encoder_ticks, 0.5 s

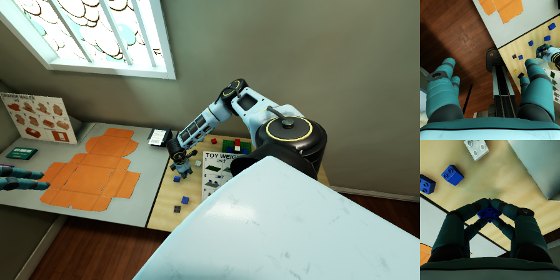R joints 68 47 -113 99 -116 55 77, 390 -211 867, 0 0 -100, -97 23 0, 1, tips 20 -9 129, 19 9 130, -19 11 130, -19 -11 130. L joints 111 42 -93 101 -73 98 -30, 458 153 1266, 0 0 -100, 0 -100 0, 112, tips 19 66 131, 19 -66 131, -19 -66 131, -19 66 131. Torso joints 873. Base. Head -52 54. Camera 99 -58 1563, 36 -46 -81, -79 -62 0
2818,2580,759,3176,730,2672,2924,1,20,-9,129,19,9,130,-19,11,130,-19,-11,130,3309,2525,989,3194,1221,3159,1701,112,19,66,131,19,-66,131,-19,-66,131,-19,66,131,873,0,0,2048,1457,2662

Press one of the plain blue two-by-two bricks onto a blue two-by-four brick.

2820,2798,753,3173,799,2603,2687,0,18,6,121,20,-20,111,-18,-20,110,-18,20,110,3309,2525,989,3194,1220,3159,1702,112,19,66,131,19,-66,131,-19,-66,131,-19,66,131,873,0,0,2048,1459,2661
